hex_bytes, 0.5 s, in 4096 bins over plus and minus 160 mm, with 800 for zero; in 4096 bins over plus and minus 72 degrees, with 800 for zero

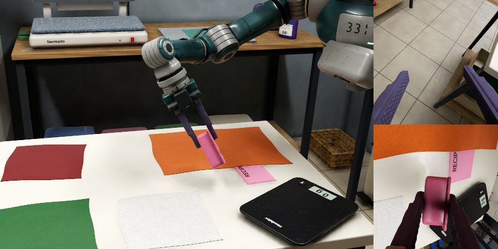R 54 469 999, 49 87 -8, 87 -47 14, 32. L 602 480 730, -65 63 -43, -71 -30 63, 80. Camera 578, 1 40 92, 100 -2 0

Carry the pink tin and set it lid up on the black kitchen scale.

55DAB8A296A863EA50BAC800800800800800800000
